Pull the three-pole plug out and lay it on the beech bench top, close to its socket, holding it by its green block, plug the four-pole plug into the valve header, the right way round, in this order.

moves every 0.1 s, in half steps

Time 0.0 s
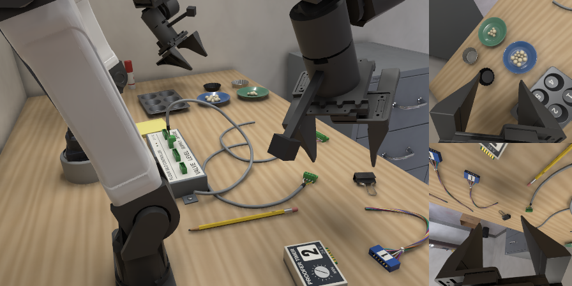C527 R542559347539588529423514562075 L488561499554584490439530427075

hold
L502500489506510498500
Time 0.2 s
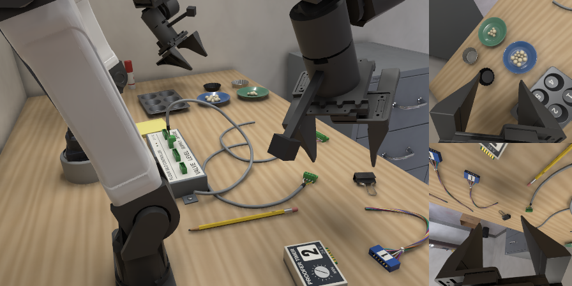C527 R542559347539588529423514562075 L488561499554584490439531427075

L506502470514526497500
L510502453522542496500
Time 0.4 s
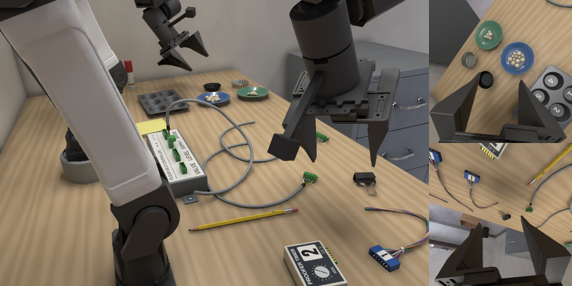C527 R542559347539588529423514562075 L489561495554584488432535436075

L513502444526554495500
L515500437529560493500
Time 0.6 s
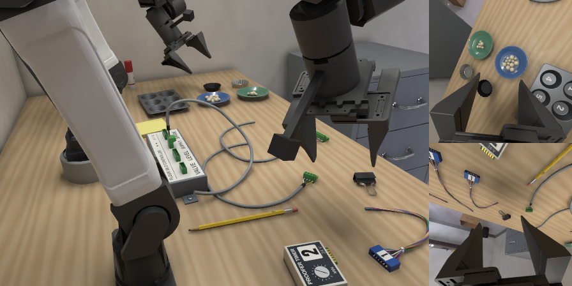C527 R542559347539588529423514562075 L490562489552584484421540453075

L515496437533562490500
L514494441532560488500
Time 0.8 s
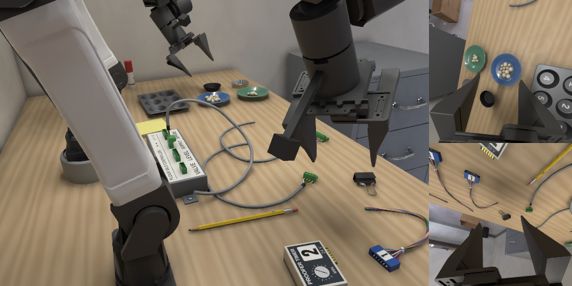C527 R542559347539588529423514562075 L490562482551584481415546475075

L510496443531560486500
L508496443529560487500
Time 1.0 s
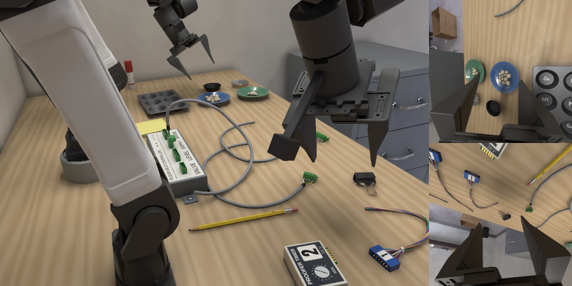C527 R542559347539588529423514562075 L491562476549584477413550497075

L507496446529560485500
L505496447530560484500
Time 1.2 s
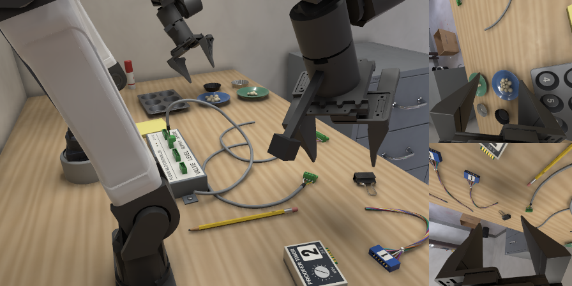C527 R542559347539588529423514562075 L490563470547584474417552518075

L504494449530560482500
L502494450527562481500
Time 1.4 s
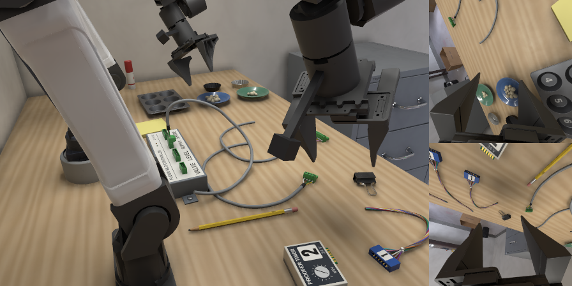C527 R542559347539588529423514562075 L489563464545585471425553540075

L501494451526562479500
L501496452526560477500
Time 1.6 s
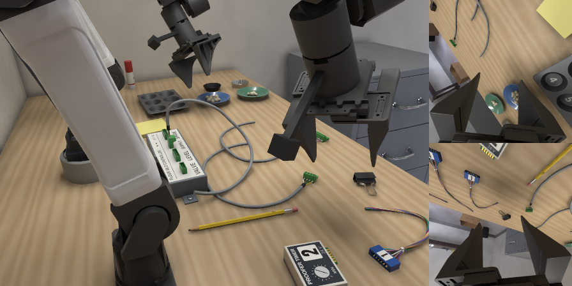C527 R542559347539588529423514562075 L488564459543585468439553558075

L499494453526560477500
L497492452523560476500
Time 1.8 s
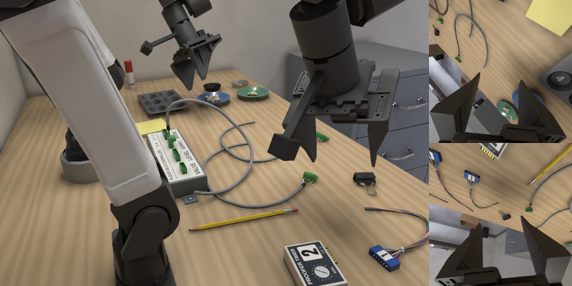C527 R542559347539588529423514562075 L487564454540585465456551573075

L497492452523560476495
L496492455522560474500
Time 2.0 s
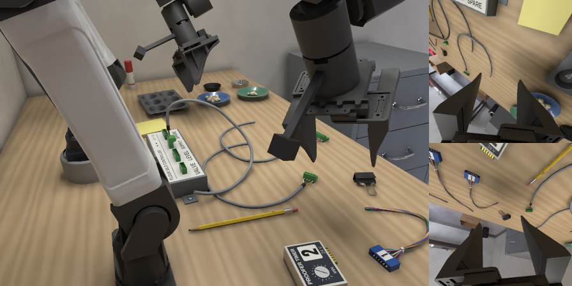C527 R542559347539588529423514562075 L485565449538585462475548584070

L496492456521560475495
L496492456520560473500
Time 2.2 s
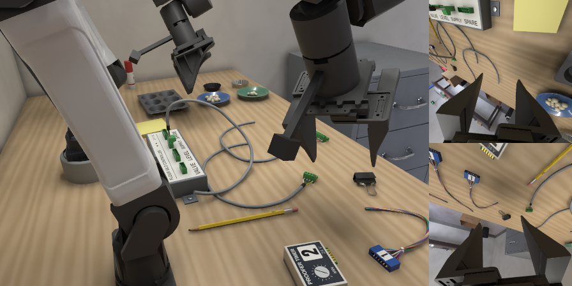C527 R542559347539588529423514562075 L483565444535585460497544590065

L496492455519562471494
L494492455517560472500
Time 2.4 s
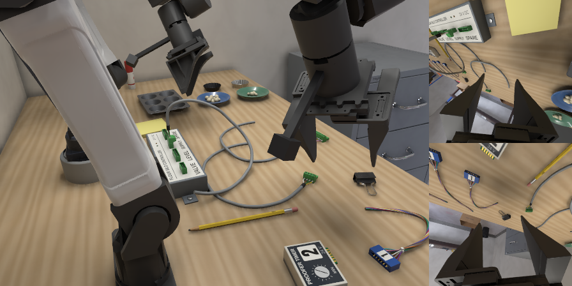C527 R542559347539588529423514562075 L481565440532584457519538590059

L493490453517560472494
L494488455515560471500
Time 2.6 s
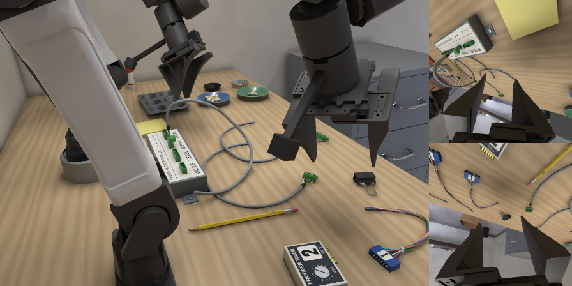C527 R542559347539588529423514562075 L479565435529585455540532586053

L493486453512562470494
L490486452512560470500
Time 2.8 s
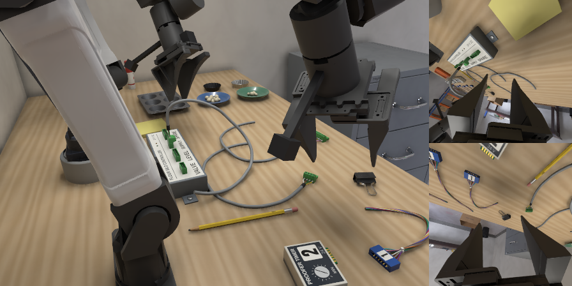C527 R542559347539588529423514562075 L477565431526584453560525576047

L490486450511560468500
L488486451509560469500
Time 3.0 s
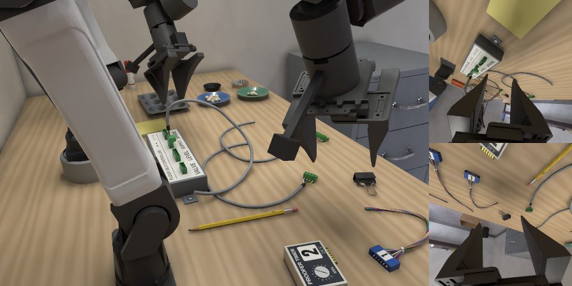C527 R542559347539588529423514562075 L475565427523584451576516563047

L487484449509562467500
L489484455508554471500
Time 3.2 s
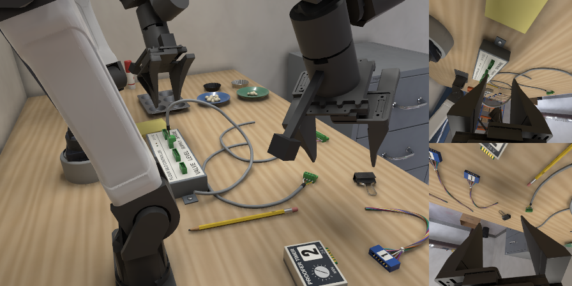C527 R542559347539588529423514562075 L472565422520584449589507546047

L494486462506544476497
L500488472503528484497
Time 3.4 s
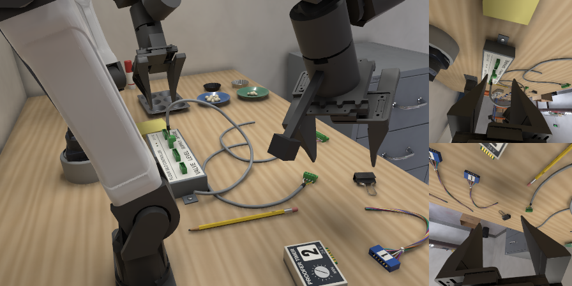C527 R542559347539588529423514562075 L471564420518584448594501534044

L504494483501514491497
L509494490500504494500
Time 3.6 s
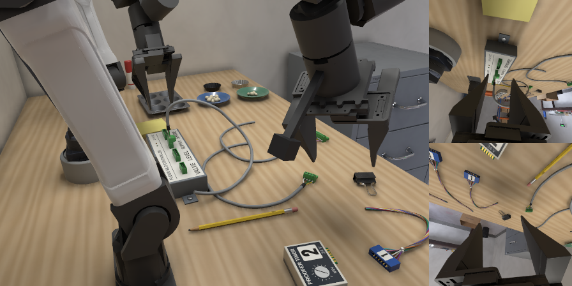C527 R542559347539588529423514562075 L470564419517584448595500531044

L511494494
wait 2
L514508480499500498500
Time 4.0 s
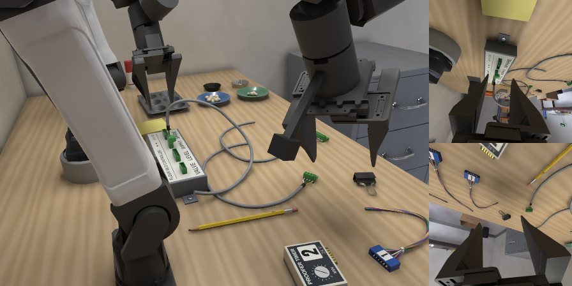C527 R542559347539588529423514562075 L471564419517584448595500531044

L516524464500500500495
L521536447500502500500
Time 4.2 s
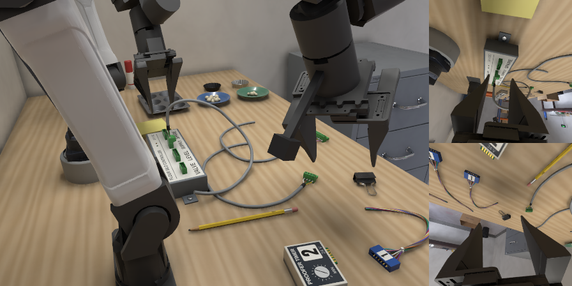C527 R542559347539588529423514562075 L471566416516584448595500531039

L524540440
L524538440502502499500
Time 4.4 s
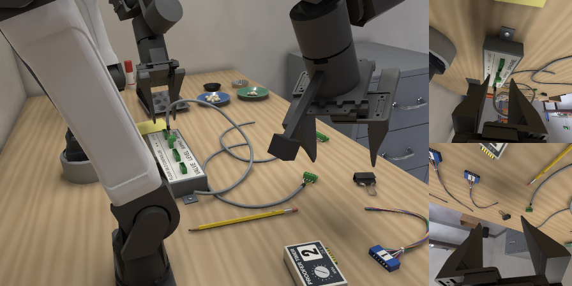C527 R542559347539588529423514562075 L473570411516584448595501530039

L522530445502502499497
L521516449
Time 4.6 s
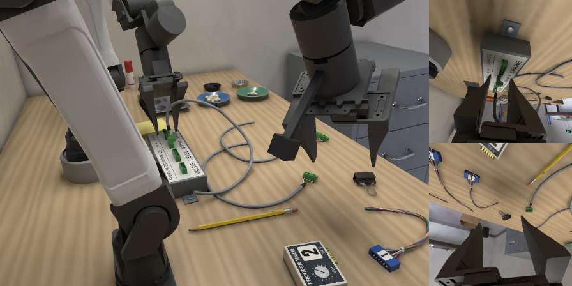C527 R542559347539588529423514562075 L474574406514585449596501529036

L520506452
L517502459
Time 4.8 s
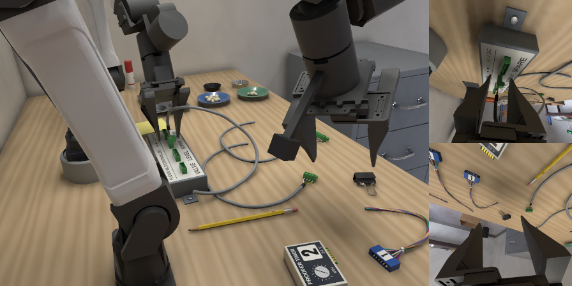C527 R542559347539588529423514562075 L475575402514585450596501529036

L516500464
L519494471
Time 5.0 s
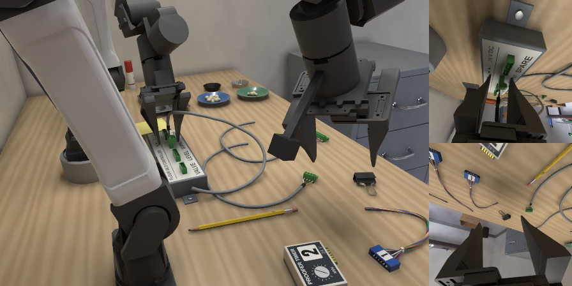C527 R541559347539588529423514562075 L475576400513586451596502529036

hold
L516490481
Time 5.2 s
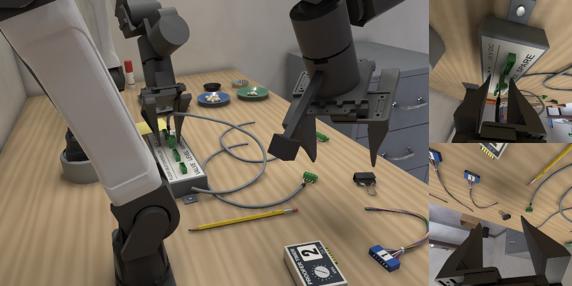C527 R542559347539588529423514562075 L476576400513586451596502529036

hold
L516490481493500494497
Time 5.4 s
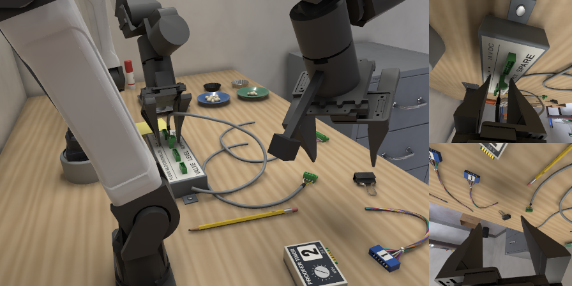C527 R542559347539588529423514562075 L476576400513586451596502529036

L519480482491500493500
L520470484490502491497
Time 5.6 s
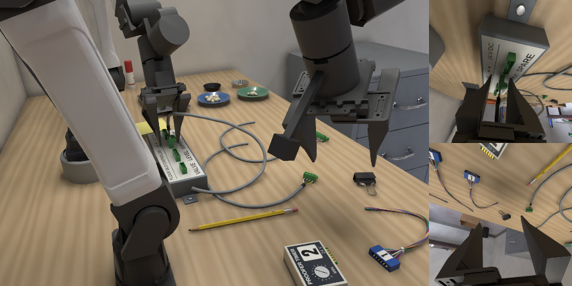C527 R542559347539588529423514562075 L476576400513586450596502529033

L520466484488502492500
L520464484488502492500
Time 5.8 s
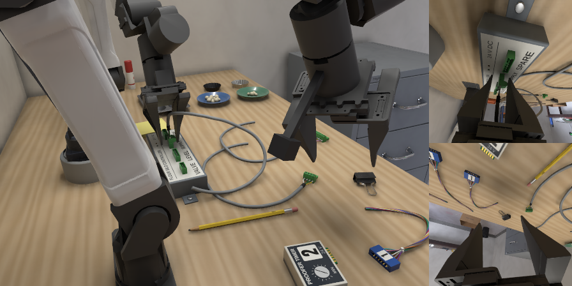C527 R542559347539588529423514562075 L477576400513585450596502528030

hold
hold
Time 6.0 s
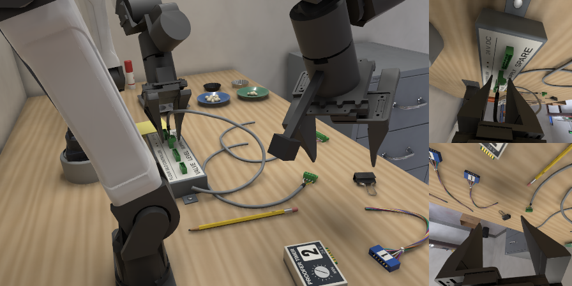C527 R542559347539588529423514562075 L477574400514585449596501528030

hold
L512474487492502495497
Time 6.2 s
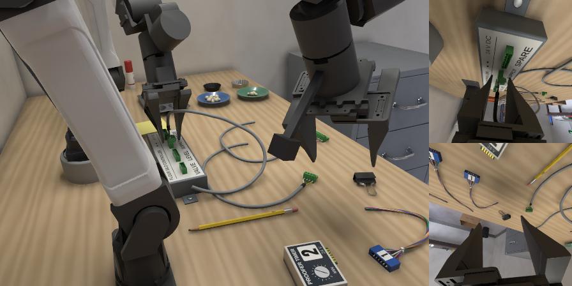C527 R542559347539588529423514562075 L477575400514585449596501528030

L512474491493502494500
L511476494494502496500
